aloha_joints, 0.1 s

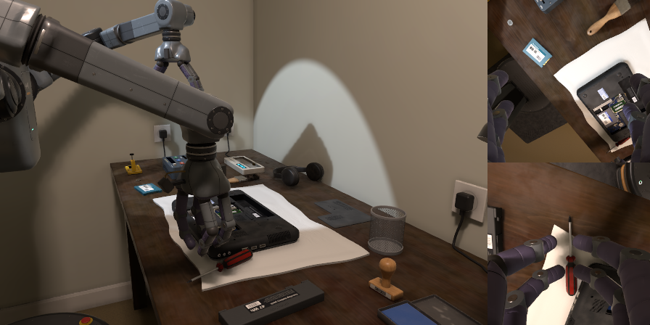R joints 7 116 -29 106 -69 65 74, 464 -502 842, -1 0 -100, -32 95 0, 19, tips 22 -24 174, 22 15 174, -22 15 174, -22 -15 174. L joints 119 39 -99 92 -67 100 17, 550 80 1094, 0 1 -100, 82 -57 0, 151, tips 22 88 176, 22 -88 176, -22 -88 176, -22 88 176. Torso joints 524. Camera 264 -1191 1194, 38 89 -25, 92 -39 -1
[2.083, 0.686, -1.722, 1.601, -1.175, 1.739, 0.305, 1.00, 0.022, 0.088, 0.176, 0.022, -0.088, 0.176, -0.022, -0.088, 0.176, -0.022, 0.088, 0.176, 0.122, 2.020, -0.507, 1.846, -1.198, 1.130, 1.286, 0.13, 0.022, -0.024, 0.174, 0.022, 0.015, 0.174, -0.022, 0.015, 0.174, -0.022, -0.015, 0.174, 0.524]

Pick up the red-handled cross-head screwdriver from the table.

[2.083, 0.685, -1.722, 1.600, -1.174, 1.740, 0.304, 1.00, 0.022, 0.088, 0.176, 0.022, -0.088, 0.176, -0.022, -0.088, 0.176, -0.022, 0.088, 0.176, 0.103, 2.005, -0.508, 1.846, -1.217, 1.110, 1.292, 0.17, 0.022, -0.023, 0.175, 0.022, 0.022, 0.176, -0.022, 0.022, 0.176, -0.022, -0.022, 0.176, 0.524]
